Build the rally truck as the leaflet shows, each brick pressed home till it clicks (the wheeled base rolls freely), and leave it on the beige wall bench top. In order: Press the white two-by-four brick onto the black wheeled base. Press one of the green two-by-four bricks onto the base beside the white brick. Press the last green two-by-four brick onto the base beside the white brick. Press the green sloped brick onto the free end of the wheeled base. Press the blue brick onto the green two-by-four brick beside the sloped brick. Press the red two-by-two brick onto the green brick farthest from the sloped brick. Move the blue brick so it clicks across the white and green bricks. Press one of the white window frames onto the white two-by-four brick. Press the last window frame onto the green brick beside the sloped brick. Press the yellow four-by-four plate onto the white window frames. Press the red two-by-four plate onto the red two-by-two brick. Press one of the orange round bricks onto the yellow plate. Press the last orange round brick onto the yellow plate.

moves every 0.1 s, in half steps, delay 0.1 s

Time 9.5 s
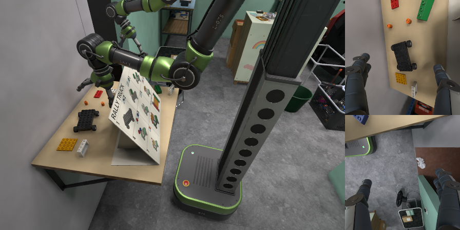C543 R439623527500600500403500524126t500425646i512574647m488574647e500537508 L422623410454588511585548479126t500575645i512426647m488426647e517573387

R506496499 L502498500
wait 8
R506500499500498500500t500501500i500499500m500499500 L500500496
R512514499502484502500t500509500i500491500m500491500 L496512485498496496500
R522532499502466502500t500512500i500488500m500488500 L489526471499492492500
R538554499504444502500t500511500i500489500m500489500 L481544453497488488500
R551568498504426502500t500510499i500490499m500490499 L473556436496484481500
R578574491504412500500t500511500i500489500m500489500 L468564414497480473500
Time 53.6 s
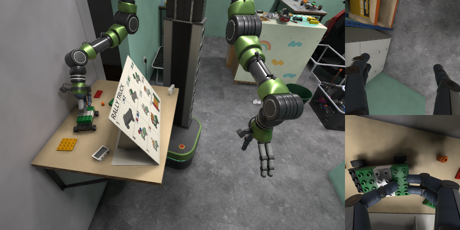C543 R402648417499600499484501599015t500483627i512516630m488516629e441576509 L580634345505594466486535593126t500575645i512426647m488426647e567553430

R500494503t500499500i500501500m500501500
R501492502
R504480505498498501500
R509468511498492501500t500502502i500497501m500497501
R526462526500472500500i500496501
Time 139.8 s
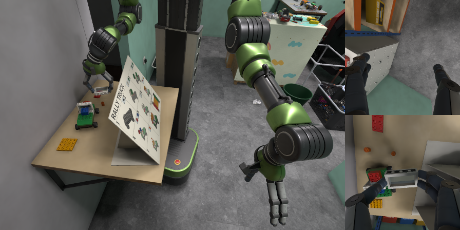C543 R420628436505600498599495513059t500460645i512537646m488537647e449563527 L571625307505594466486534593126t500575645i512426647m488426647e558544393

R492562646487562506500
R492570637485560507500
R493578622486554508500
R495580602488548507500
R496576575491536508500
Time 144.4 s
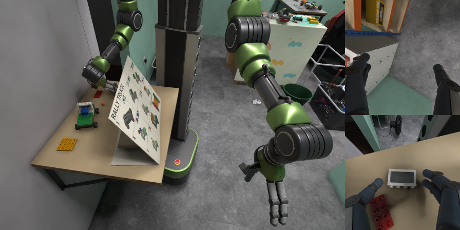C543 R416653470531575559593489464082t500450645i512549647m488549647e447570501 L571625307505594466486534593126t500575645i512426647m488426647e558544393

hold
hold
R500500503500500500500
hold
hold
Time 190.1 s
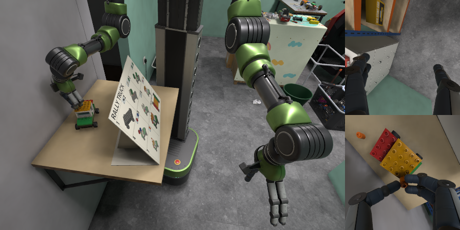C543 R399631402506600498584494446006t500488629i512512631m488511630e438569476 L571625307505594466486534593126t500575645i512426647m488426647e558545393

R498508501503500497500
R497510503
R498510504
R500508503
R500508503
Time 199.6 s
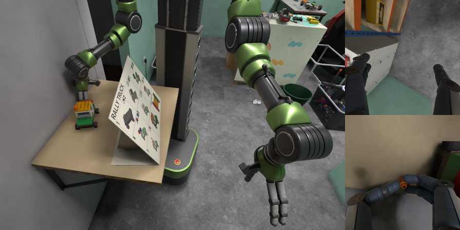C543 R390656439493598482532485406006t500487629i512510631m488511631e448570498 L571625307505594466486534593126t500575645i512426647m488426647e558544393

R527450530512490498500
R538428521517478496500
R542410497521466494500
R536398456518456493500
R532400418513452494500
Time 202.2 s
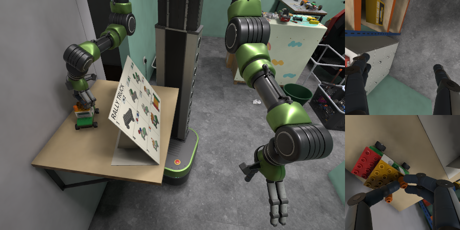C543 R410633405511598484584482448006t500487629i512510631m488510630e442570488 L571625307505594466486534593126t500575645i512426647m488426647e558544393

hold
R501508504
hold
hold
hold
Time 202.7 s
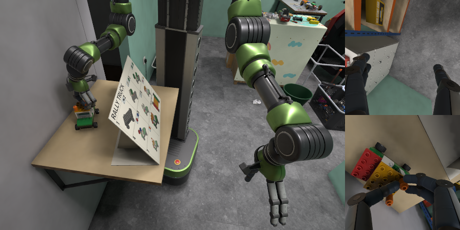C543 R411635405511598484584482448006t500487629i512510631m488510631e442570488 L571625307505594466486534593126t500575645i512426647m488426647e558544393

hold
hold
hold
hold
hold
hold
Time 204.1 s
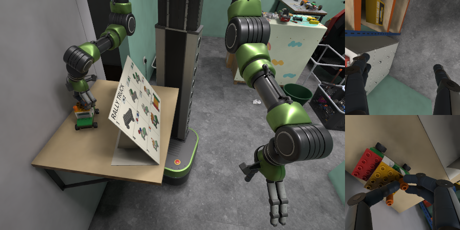C543 R410634405511598485584482448006t500487629i512510631m488510631e442570488 L571625307505594466486534593126t500575645i512426647m488426647e558544393

R500484503508500501500
R500488503517500502500
R500496503517500502500t500502499
R500502503
Rt500503499i500498499
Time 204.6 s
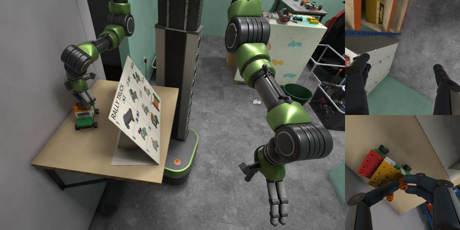C543 R410632405510599493584488447006t500486629i512509630m488510630e441570484 L571626307505594466486534593126t500575645i512426647m488426647e558544393

hold
hold
R500502500
R502504496501500502500
R502506496
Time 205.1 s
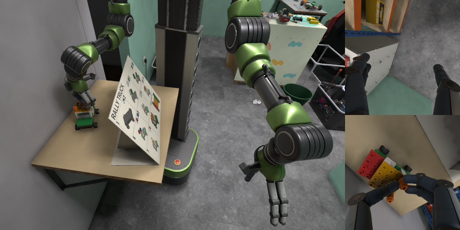C543 R411633405510599493584488447006t500487630i512509630m488510630e441570483 L571625307505594466486534593126t500575645i512426647m488426647e558545393

R500506497
R500506500
R498506501
R500506503
R500506503
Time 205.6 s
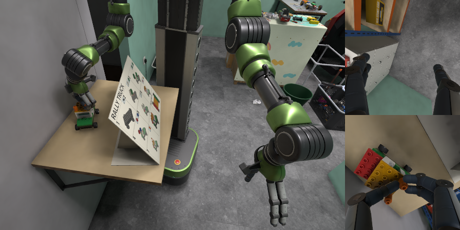C543 R411634404509599494584489447006t500487630i512509630m488510630e441570482 L571625307505594466486534593126t500575645i512426647m488426647e558545393

R500506503
hold
hold
hold
hold
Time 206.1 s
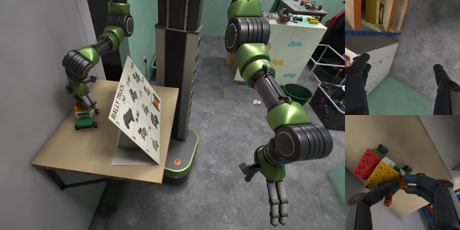C543 R411635404509599494584489447006t500487630i512509630m488510630e441570482 L571625307505594466486534593126t500575645i512426647m488426647e558544393

hold
hold
hold
hold
hold
R500502503t500504497m500497498
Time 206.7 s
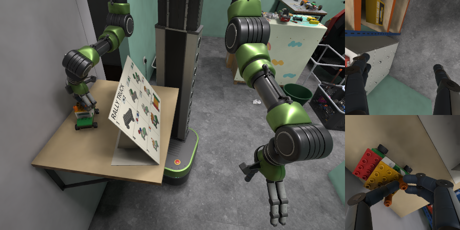C543 R411635404509599494584489447006t500487630i512509630m488510630e441570482 L571625307505594466486534593126t500575645i512426647m488426647e558545393

R500506503t500506496i500497498m500495497
R500508503
R501510504m500495498
Rt500505498
R501508504502500499500
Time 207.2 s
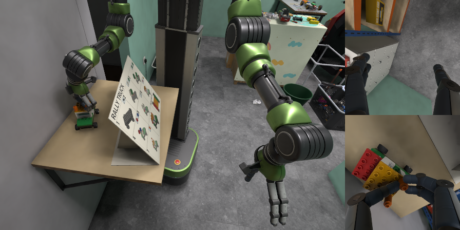C543 R411636404509599493584489447005t500488628i512510629m488510630e441570482 L571625307505594466486534593126t500575645i512426647m488426647e558544393

hold
hold
hold
R499508506
hold
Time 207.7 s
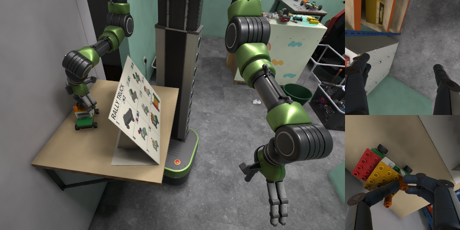C543 R411636404510599494584489447005t500488628i512510629m488510630e441570482 L571625307505594466486534593126t500575645i512426647m488426647e558544393

hold
hold
hold
R501508504
R501506504t500503499i500498500m500497499
R500500503t500501500i500499500m500499500
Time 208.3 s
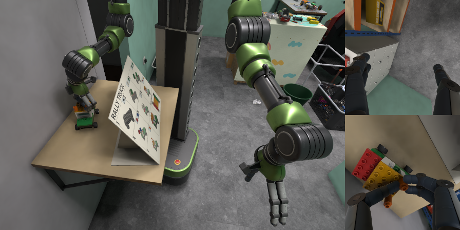C543 R411636404510599494584489447005t500488628i512510629m488510630e441570482 L571625307505594466486534593126t500575645i512426647m488426647e558544393

R500498503500500500500t500498500i500502500m500501500
R500498503t500497500i500503500m500503500
Rt500496500i500504500m500504500
hold
R500492503t500497500
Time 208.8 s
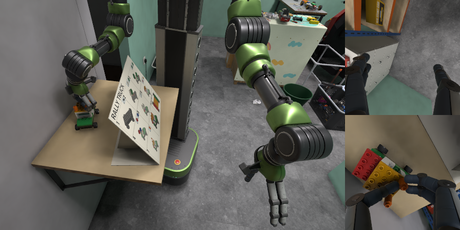C543 R411635404510599494584489447011t500485628i512513630m488513630e441570482 L571625307505594466486534593126t500575645i512426647m488426647e558545393

R500482503
R502470509501500502500t500491501i500509500m500509500
R506460521503500503500t500483503i500518501m500517501
R515458544503500507500t500480510i500521508m500521508
R525468570507498512500t500485508i500515507m500517508
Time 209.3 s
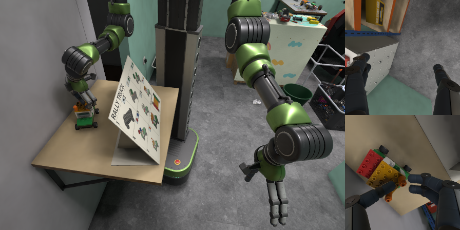C543 R411631405509599494584490447028t500476629i512521630m488521631e441570483 L571625307505594466486534593126t500575645i512426647m488426647e558545393

R534474593507498512500i500510506
R538476608504500505500
R539474612496500495500
R535476608492500486500i500501501
R530480594491500482500
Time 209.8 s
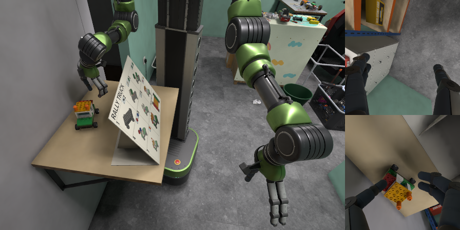C543 R419624426504600496585494447060t500461637i512538638m488538638e446569507 L571625307505594466486534593126t500575645i512426647m488426647e558544393

R526484580491502482500
R521488561490502485500
R515490544494500489500
R508494529497500493500
hold
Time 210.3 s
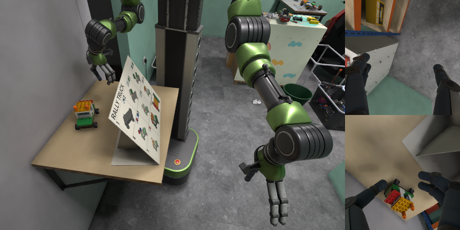C543 R424621441515598490583481447060t500461637i512538639m488538638e451565522 L571625307505594466486534593126t500575645i512426647m488426647e558544393

hold
R500500503
hold
hold
hold
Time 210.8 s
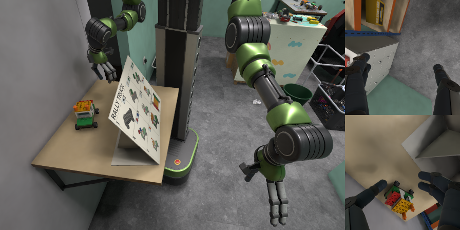C543 R425621442517598489583480447060t500461637i512538639m488538638e451565522 L571625307505594466486534593126t500575645i512426647m488426647e558544393

hold
hold
hold
hold
hold
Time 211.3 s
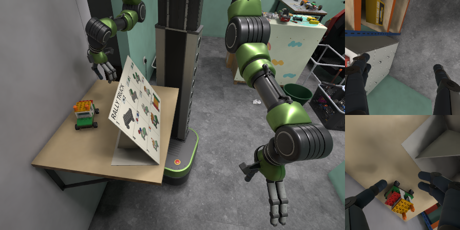C543 R425621442517598489583480447060t500461637i512538639m488538638e451565522 L571625307505594466486534593126t500575645i512426647m488426647e558544393

done
